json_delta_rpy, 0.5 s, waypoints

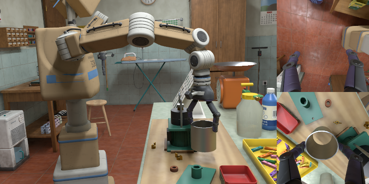R 479 -446 150, 1 -1 -100, -50 86 -1, 84, tips 0 -53 146, 0 47 147. L 166 713 232, 0 0 -100, 0 -100 0, 126, tips 0 75 146, 0 -74 147. Base. Camera 117 -1365 470, 14 97 -19, 99 -15 -5

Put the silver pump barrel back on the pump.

{"right": {"position": {"x": -7.9, "y": 38.0, "z": 119.7}, "rotation": {"roll": 0.4, "pitch": 0.5, "yaw": 0.1}, "grip": 0.55, "thumb": {"thumb_x": 0.0, "thumb_y": 16.8, "thumb_z": -0.1}, "index": {"index_x": 0.0, "index_y": -22.6, "index_z": -2.1}}, "left": {"position": {"x": 0.1, "y": 0.2, "z": -0.2}}, "base": {"forward": 0.0, "left": -0.1, "turn_left": 0.0}}
